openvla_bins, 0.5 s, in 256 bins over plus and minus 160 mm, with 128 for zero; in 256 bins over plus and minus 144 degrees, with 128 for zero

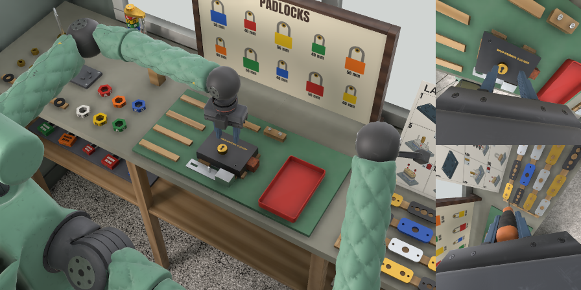R 375 58 1335, 29 29 91, 8 94 -32, 29. L 28 -26 1662, 6 64 76, 92 25 -29, 42. Camera 1361, -6 -64 -76

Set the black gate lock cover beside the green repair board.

128 128 128 128 128 128 2 117 132 125 128 133 133 98
